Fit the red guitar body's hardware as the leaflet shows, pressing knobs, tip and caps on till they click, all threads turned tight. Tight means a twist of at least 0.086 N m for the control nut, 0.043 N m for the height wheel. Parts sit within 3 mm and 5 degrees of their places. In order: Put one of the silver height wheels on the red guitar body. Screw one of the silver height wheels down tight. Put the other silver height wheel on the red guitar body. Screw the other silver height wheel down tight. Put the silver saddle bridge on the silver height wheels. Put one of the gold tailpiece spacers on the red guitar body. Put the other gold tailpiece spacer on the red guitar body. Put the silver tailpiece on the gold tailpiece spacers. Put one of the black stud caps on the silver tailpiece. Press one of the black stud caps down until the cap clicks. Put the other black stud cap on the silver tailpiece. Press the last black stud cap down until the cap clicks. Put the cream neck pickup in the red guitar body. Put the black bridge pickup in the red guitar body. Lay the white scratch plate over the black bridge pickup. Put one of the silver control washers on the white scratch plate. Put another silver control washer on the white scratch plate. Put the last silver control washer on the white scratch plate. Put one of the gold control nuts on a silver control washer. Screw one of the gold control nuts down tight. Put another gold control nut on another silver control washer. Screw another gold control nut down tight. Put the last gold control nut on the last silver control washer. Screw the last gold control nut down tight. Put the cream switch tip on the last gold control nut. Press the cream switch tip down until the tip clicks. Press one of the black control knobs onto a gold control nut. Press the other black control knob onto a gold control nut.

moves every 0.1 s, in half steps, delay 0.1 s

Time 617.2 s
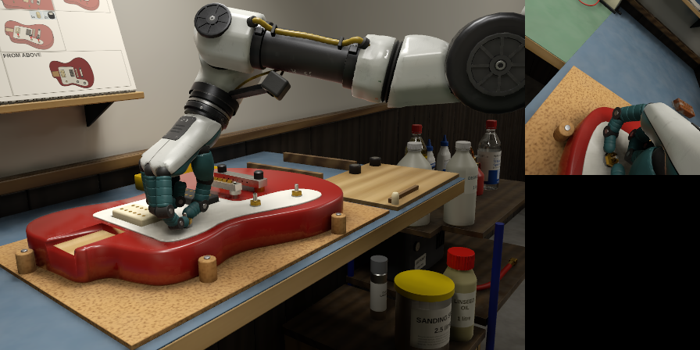C514 R477547395500600500427500432000t509536607i526555608m507544570r490541562l478541557e563500378

Rt506504498i497496497
Ri497496497
Rt506504498i496496497
Rt506505498
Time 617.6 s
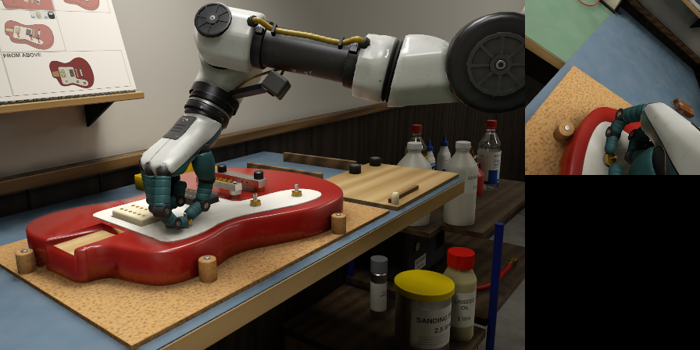C514 R477547395500600500427500432001t512535607i524557609m507544570r490541562l478541557e563500378

Rt506505497i496495497
Rt506506497
Rt505506497
Rt504506497i500495497
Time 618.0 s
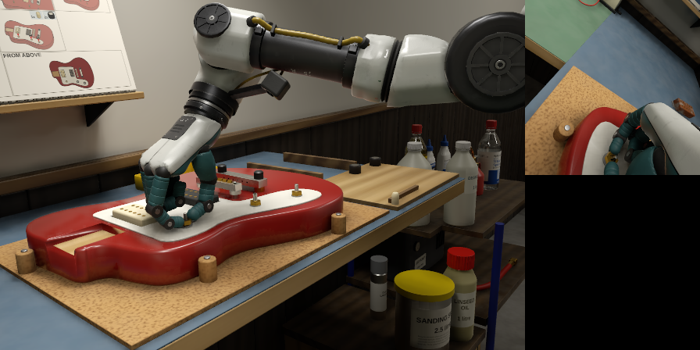C514 R477547395500600500427500432002t517534607i519558609m507544570r490541562l478541557e563500378

Rt502499499i499503499
Rt501497499i499505499
Rt500497500i500504499
Rt496498501i504502500
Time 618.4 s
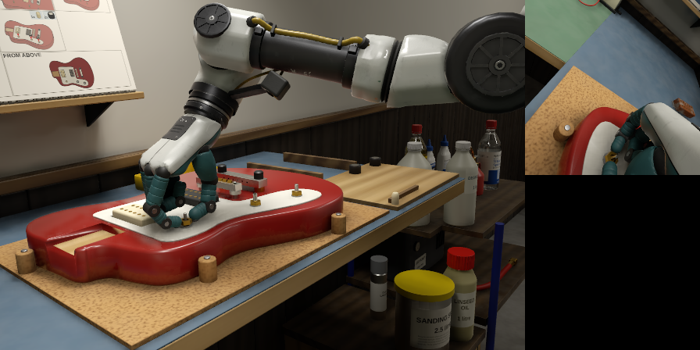C514 R477547395500600500427500432006t519532605i518561608m507544570r490541562l478541557e563500378

Rt491501500i508499500
Rt489502500i510497500
Rt492503500i506496500
Rt498504500i501495499
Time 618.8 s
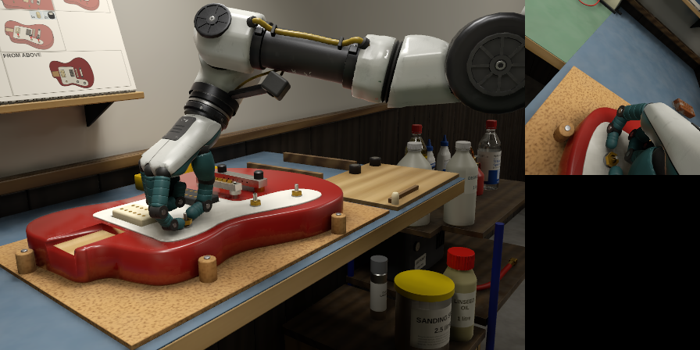C514 R477547395500600500427500432004t508533606i528560608m507544570r490541562l478541557e563500378

Rt503507499i497493498
Rt505508499i495492498
Rt506505499
hold
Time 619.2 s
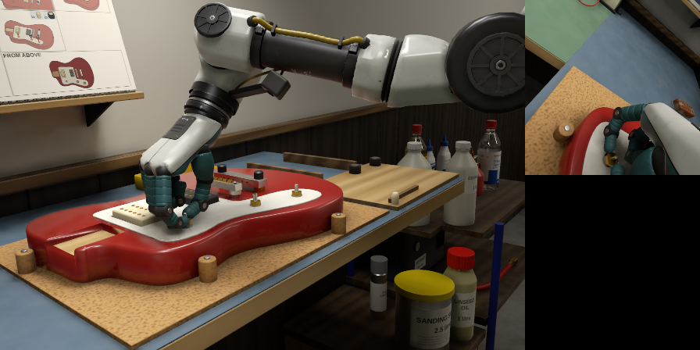C514 R477547395500600500427500432000t509536607i526556609m507544570r490541562l478541557e563500378

Ri497495497
Rt506505497i496495496
Rt507505497
Rt507505496i496495496
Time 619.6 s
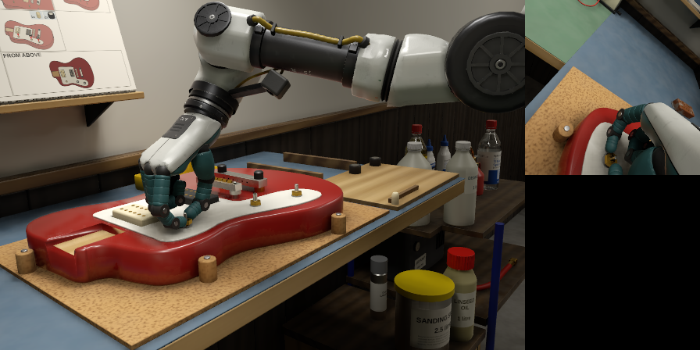C514 R477547395500600500427500432002t512534607i523558609m507544570r490541562l478541557e563500378

Rt507506497
Ri498494497
Rt504506497i499494497
Rt502499499i499500499
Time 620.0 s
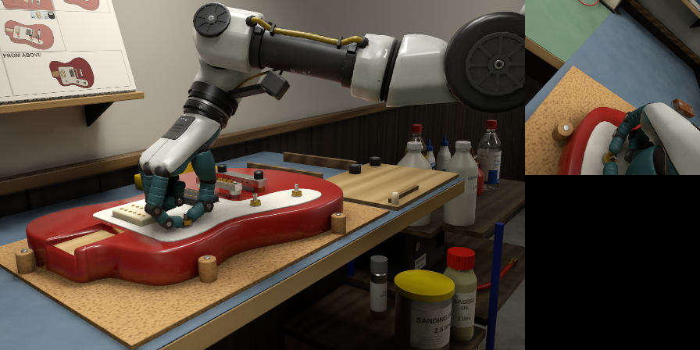C514 R477547396500600500427500432002t518534607i519559609m507544570r490541562l478541557e563500379

Rt502498499i499503499
Rt501497500i499504499
Rt498498500i502503500
Rt492500500i506501500
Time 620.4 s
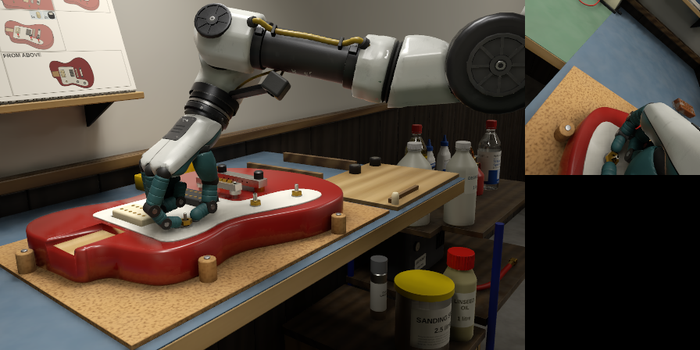C514 R477547395500600500427500432007t519531606i519562608m507544570r490541562l478541557e563500378

Rt489501500i509497500
Rt490502500i508496500
Rt496503500i504495499
Rt501506500i498494499
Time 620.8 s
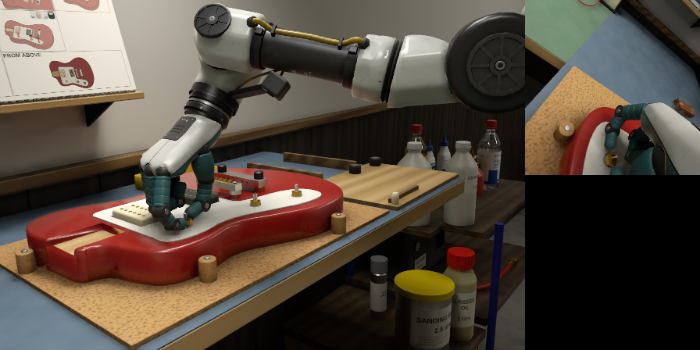C514 R477547395500600500427500432004t508533606i528559608m507544570r490541562l478541557e563500378

Rt505508499i496492498
Rt506506499i496494498
hold
Ri496495497
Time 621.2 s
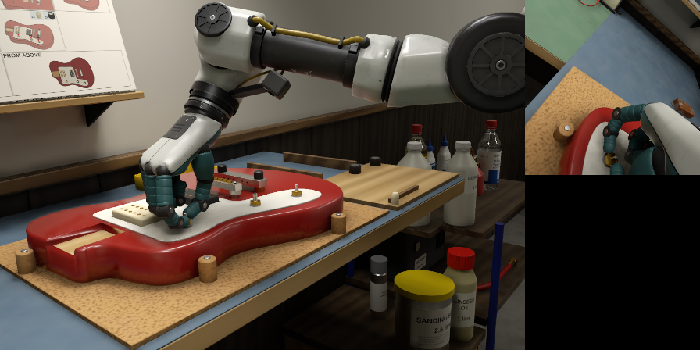C514 R477547395500600500427500432000t510536607i527556609m507544570r490541562l478541557e563500378

Rt506504498i496495497
Rt506505497i495495497
Rt507505497
Rt506506496i496495496
